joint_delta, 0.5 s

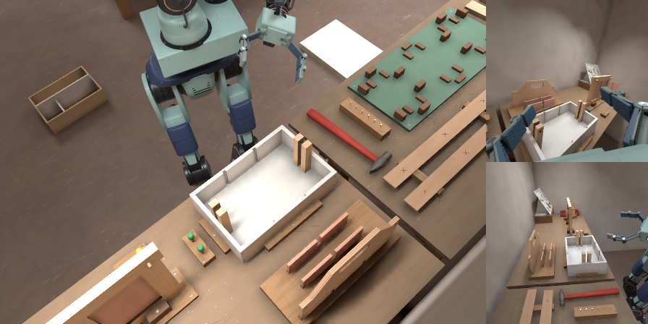R joints -86 41 -2 142 -68 84 -22, 307 148 299, 88 -46 -7, -39 -82 41, 138. Torso joints 427. Base. Camera 1016 -117 1092, -52 11 -84, 36 93 -10

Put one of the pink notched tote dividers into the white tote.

R500500500500499500500500 B495574481
